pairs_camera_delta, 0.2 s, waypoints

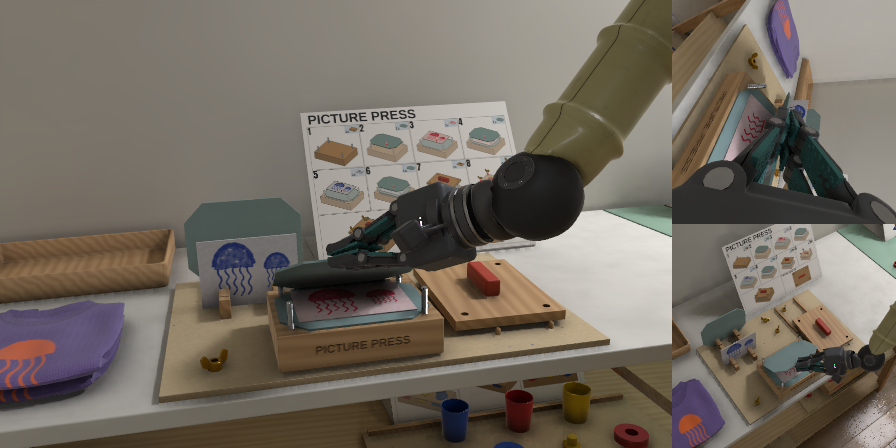R 18 37 751, -75 28 59, -13 -95 28, 2. Base. Camera 376, -4 -96 -26

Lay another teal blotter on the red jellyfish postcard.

position x=-1 y=+0 z=+0 rotation rx=+0.0 ry=+0.1 rz=-0.1 grip=+12 | base forward=+0 left=+0 turn_left=+0.0
